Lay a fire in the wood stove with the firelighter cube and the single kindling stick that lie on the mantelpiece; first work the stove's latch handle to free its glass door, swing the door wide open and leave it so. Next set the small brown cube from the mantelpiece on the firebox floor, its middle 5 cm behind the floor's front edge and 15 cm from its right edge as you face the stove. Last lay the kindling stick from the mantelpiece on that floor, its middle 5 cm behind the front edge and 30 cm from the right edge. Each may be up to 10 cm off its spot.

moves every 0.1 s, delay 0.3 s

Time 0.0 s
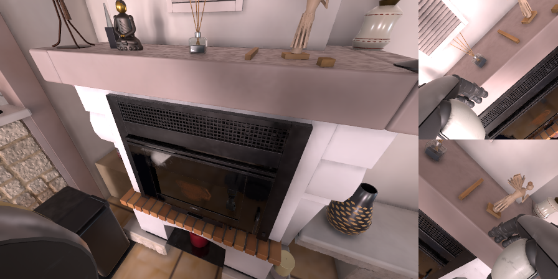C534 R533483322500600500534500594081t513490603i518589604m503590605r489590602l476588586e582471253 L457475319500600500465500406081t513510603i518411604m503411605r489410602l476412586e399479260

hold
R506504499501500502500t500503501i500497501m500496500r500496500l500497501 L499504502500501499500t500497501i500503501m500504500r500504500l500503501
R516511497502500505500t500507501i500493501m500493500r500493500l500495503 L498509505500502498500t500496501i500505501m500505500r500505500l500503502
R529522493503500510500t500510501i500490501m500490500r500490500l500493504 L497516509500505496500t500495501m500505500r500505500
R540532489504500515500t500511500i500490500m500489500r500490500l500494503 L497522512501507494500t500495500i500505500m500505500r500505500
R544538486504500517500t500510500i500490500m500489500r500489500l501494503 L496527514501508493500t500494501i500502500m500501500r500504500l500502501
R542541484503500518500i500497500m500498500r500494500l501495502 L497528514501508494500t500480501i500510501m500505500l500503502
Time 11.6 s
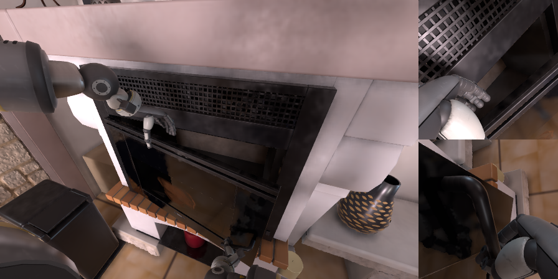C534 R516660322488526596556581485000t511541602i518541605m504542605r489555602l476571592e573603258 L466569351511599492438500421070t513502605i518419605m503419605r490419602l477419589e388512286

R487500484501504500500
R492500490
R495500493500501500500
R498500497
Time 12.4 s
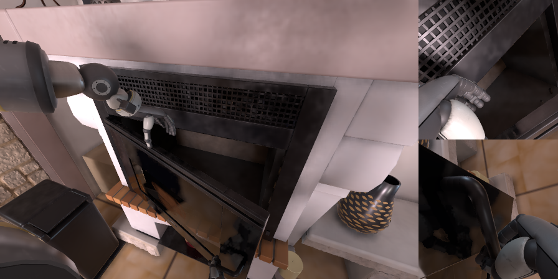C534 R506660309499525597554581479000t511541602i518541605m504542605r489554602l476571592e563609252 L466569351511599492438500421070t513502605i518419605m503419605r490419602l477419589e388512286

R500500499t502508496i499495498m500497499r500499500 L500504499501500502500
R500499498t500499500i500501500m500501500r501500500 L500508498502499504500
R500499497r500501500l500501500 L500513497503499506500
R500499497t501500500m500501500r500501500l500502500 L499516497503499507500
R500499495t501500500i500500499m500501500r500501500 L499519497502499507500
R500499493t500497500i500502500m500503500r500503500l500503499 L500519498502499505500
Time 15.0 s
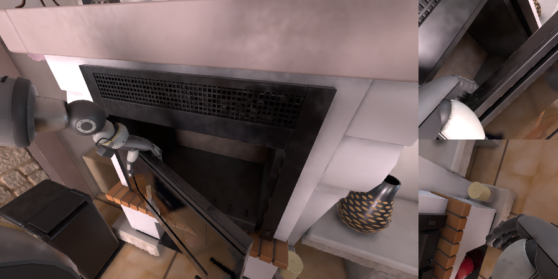C534 R560651266448525581555583509068t513499605i518579605m503580606r489584602l477585587e622574212 L453587337495600494425492434071t513502605i518418605m503418605r490419602l477416588e384512279

R532473520504482494500 L454501478496516503500
R529468519504483492500 L453501480497516503500
R525464519505483492500 L451501483497516503500
R520463518504484492500 L453501486497515503500l499501500
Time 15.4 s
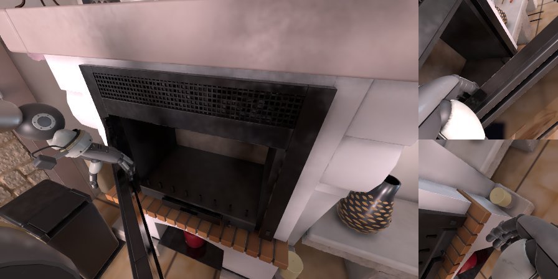C534 R575641274430524567556577531068t513499605i518579605m503580606r489580602l477585587e628557201 L435587325489599491412486454070t513502605i518420606m503419605r490419602l477419590e380507264

R512473512503488494500 L466501491498511503500l499500500
R505483507502493497500 L481501497499507502500
R502490504501496498500e502491502 L489500499499504502500l500497499
R502490504501497498500e501491504 L490500499499503501500
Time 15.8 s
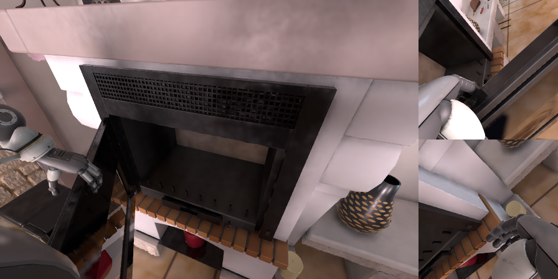C534 R585627281419529551555568549068t513499605i518579605m503580606r489580602l477586587e629547194 L415587319483598490405481475070t513502605i518420605m503419605r490419602l477421590e378507253

R501488505501497498500l500502499e502493502 L489500498499503501500
R502489505501496499500l500501499e500495499 L492500499500504501500
R503491504501496498500l499500500e500498498 L492500499500504501500t500496501l500499500
R503491504501497497500l500499501e499499496 L490500499500503501500
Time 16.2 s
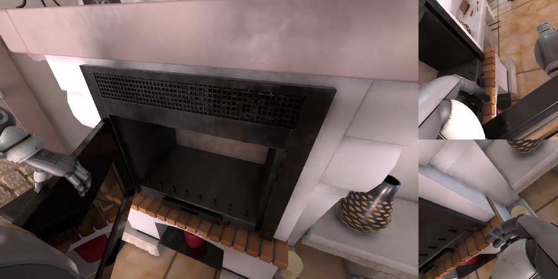C534 R586623283417531546554565553068t513499605i518579605m503580606r489580602l477586587e629544194 L410588318481598490404480481074t512506604i518420605m503419605r490419602l477419590e378508252

R502489504501497497500l500498501 L488500498499503501500t500499500
R503480508502493496500 L478501498499507502500
R505466513503488493500l500498501 L463501498499513503500t500501500
R505456517504485490500 L452501500499516504500
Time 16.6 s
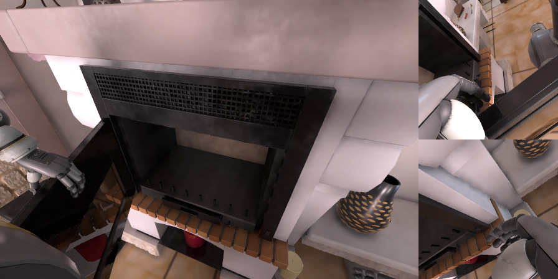C534 R587619284415533542553563557068t513499605i518579605m503580606r489580602l476586587e629543193 L405588317479597491403478486070t513501605i518420605m503419605r490419602l477419590e378508252

R505454518504485489500l499500500 L446501502499516505500
R503452518503485488500 L443502505499515505500i500505501m501504500e500505511
R502451518502485487500l500499500 L447503509499516505500i500505501l499501501e499509515
R503451518502486486500 L455502511499515504500e499512516
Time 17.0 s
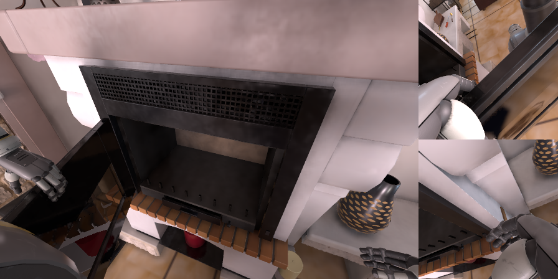C534 R588604289413541529548554569068t513499605i518579605m503580606r489580602l477582589e627542190 L390588317473596494404474505074t513502605i518415605m503416605r490418602l477417588e377510252

R501449516501488485500 L461500511499513504500i500500501
R496446514501489485500 L467500510500511503500i500499500
R492446513501490484500 L473501510500510503500
R491453510501491485500 L480501508500508503500
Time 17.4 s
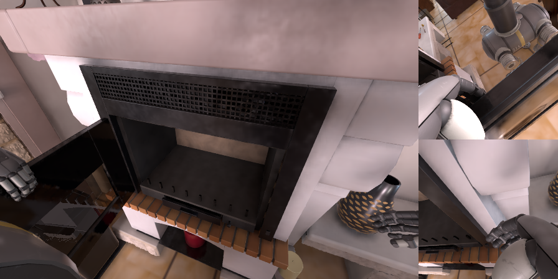C534 R590584296419557513542543580068t513499605i518579605m503580606r489580602l477578591e629538194 L369589320467595500409469527070t513502605i518421606m504420605r490419602l477419589e377514257

R491462506500493488500e501487517 L485500507500506502500t500499500
R493472503500496491500 L492500505500504501500t500495501
R495482502501497494500 L496500503t500494501
R496489501501498496500 L498500502501501501500
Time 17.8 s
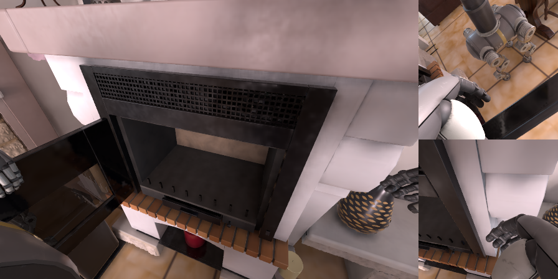C534 R588563300433574503539532586068t513499605i518579605m503580606r489580602l477577591e630531202 L358589324464593504414465539074t513507604i518420606m504420605r490419602l476419589e377519263

R497495500
hold
Lt500501500
L500500500
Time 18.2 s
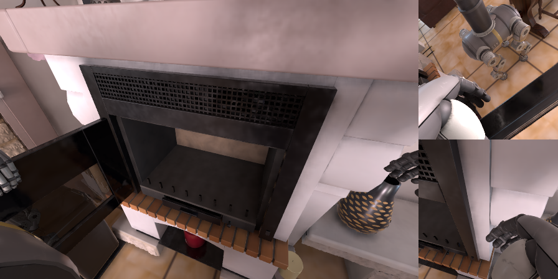C534 R586556301439579501539528588068t513499605i518579605m503580606r489580602l477577591e630527206 L356589325463593506416464541069t513501605i518420606m504420605r490419602l476419589e377520265

R500497500 L499497500
R500490499e499499500 L499491499e497497496
R499482498501500500500e498494499 L500484499501500500500e495494494
R499477497e497488499 L499478498e495490494
R499474499e497486501 L500475499e496489496
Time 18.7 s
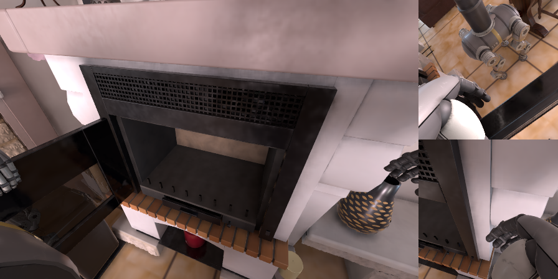C534 R585555301439579501539529588068t513499605i518579605m503580606r489580602l477577591e630527206 L355588325463593506416464541070t513502605i518420606m504420605r490419602l476419589e377520264

R501475502e497484501 L501475501e496488497
R501479501e497484501 L500478501e497488498
R500480500e497484500 L500480499e498487499
R500484500e497485500 L500483500e498488499
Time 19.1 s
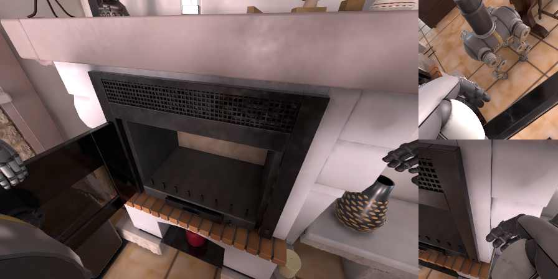C534 R587554305439579502539528588068t513499605i518579605m503580606r489580602l477577591e631530211 L357587330463593507416464541070t513502605i518420606m504420605r490419602l476419589e377523267

R500482501e497484501 L501482501e498487500
R500480501e497483502 L500479501e499484500
R500481501e498485502 L500481500e499485500
R500484501e498486502 L500483500499500500500e500485501
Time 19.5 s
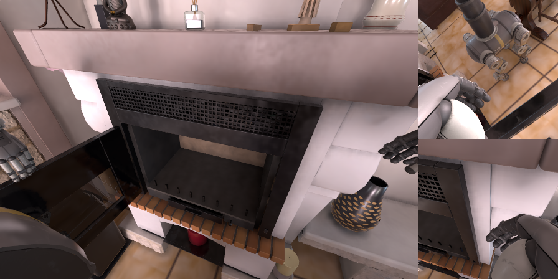C534 R589553311439579502539528588068t513499605i518579605m503580606r489580602l477577591e632533217 L359587335463593506416464541070t513502605i518420606m504420605r490419602l476419589e377527272

R500483501499500500500e498486502 L501482501e500484502
R501482501e499487503 L500481500e500483501
R501484501e499490503 L500483500e500483500
R500486501e499492503 L500485500e500483501
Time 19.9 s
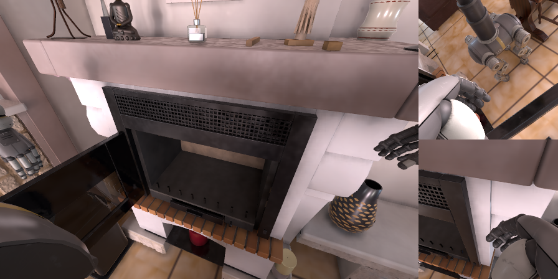C534 R590554315439579502539528588068t513499605i518579605m503580606r489580602l477577591e632535220 L360587339463593506416464541070t513502605i518420606m504420605r490419602l476419589e378530275

R500489500e500493502 L500488501e500484502
R500493500e500498501 L500493501e500488501
hold
hold
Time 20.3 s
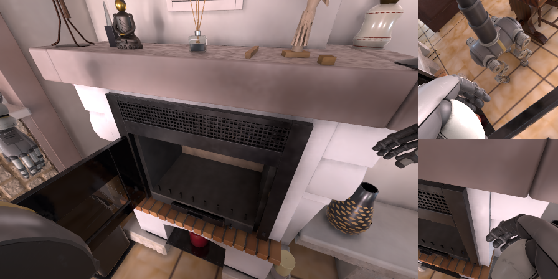C534 R591555316439579501539529588068t513499605i518579605m503580606r489580602l477577591e632537223 L361588340463593506416464541070t513502605i518420606m504420605r490419602l476419589e379529276

hold
hold
R498495501500499500500 L509493503501500499500m500501501r500501500l500499500
R496490503501498499500 L521485507503499497500t500497500i500503500m500505501r500505500l500502501
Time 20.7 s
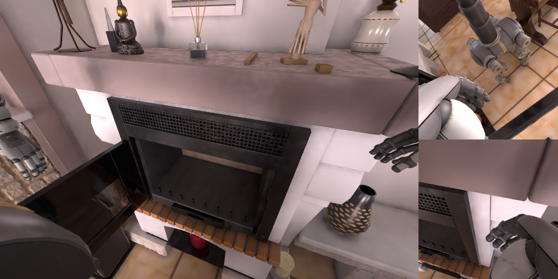C534 R591557316439579501539529588068t513499605i518579605m503580606r489580602l477577591e632542223 L361590340463593506416464541070t513502605i518420606m504420605r490419602l476419589e379531276

R494484504502497499500 L533477511506498495500i500504500m500505500r500505500l500503501
R492480504502496498500 L542470514507498494500t500497500m500504500r500505500l500504502
R491478504502496497500 L546467514507499494500t500497500i500504500m500504500r500504500l500503501
R491477504502496497500 L547467514508499493500t500497500i500504500l500503501
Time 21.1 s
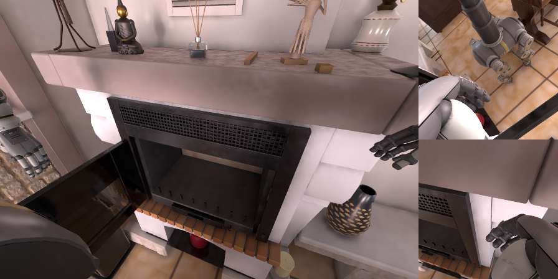C534 R590555316439580501538528588068t513499605i518579605m503580606r489580602l477577591e631541224 L365587341465593507415465540068t513501605i518421606m504421606r490420602l476419589e379530276

R491477504502496498500 L548467514508498493500t500497500
R490477504502496497500 L548467513508498493500t500499500i500499500
R491477505502496497500 L548468514508499493500t500491500i500504500m500503499
R491477505502496497500 L547469514508499493500t500501500i500501500m499500500
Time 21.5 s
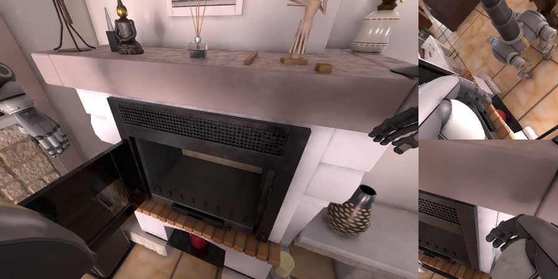C534 R587548318442581500534524591068t513499605i518579605m503580606r489580602l477577591e631539229 L381576347472595516412468535060t513497605i518425606m504426606r490426602l477423591e378529274

R490477505502496496500 L548470514507498493500t500498500m499500500
R490478505501497496500 L548469514508498492500t500502500m500498500
R491478505501498496500 L548470513508499492500
R491478506501498495500 L549470512508499492500
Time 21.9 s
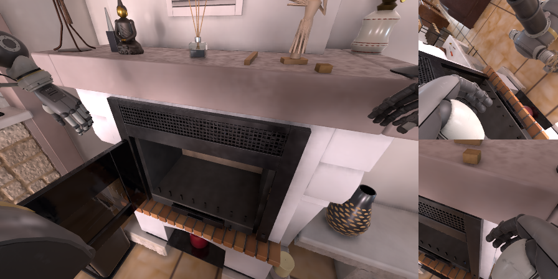C534 R583537320446584499529520594068t513499605i518579605m503580606r489580602l477577591e629535236 L405560354482594528408474529051t513492605i518429606m504429605r490426602l477425591e379532278

R491477507501497495500 L549470512508499492500
R491478508501497495500 L549470513508500492500
R491479510501498494500 L549470513508500493500
R491480512501499494500 L549470512507500493500
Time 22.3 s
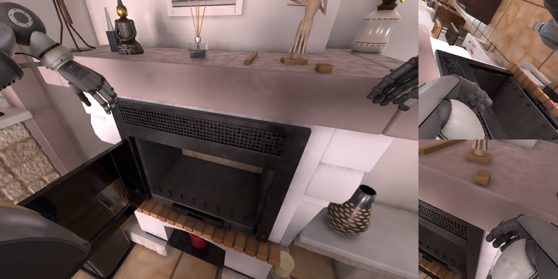C534 R579527322451587499527516595068t513499605i518579605m503580606r489580602l477577591e627530243 L426547360491592538405481524054t513494605i518428606m504427605r490426602l477425591e384539289

R492481514500499494500 L548469513506501493500
R494483516500499493500 L548469514505502493500
R495486519501499492500 L549471515505502494500
R496488521501499493500 L550473516504502495500
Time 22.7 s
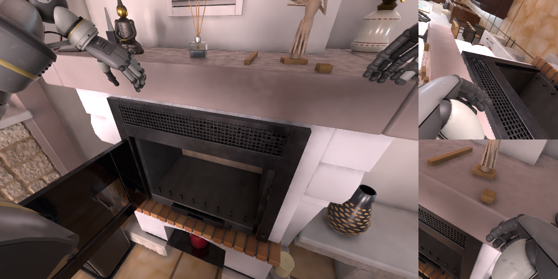C534 R575518326459591498525513596068t513499605i518579605m503580606r489580602l477577591e622524251 L447534366501587549403489522054t513494605i518428606m504427605r490426602l477425591e395543304

R497490521500499493500 L550474517503502496500
R498490522500500492500 L551475519502502497500
R498492524501500492500 L552479521501502498500
R499494524501500492500 L552482522501503498500
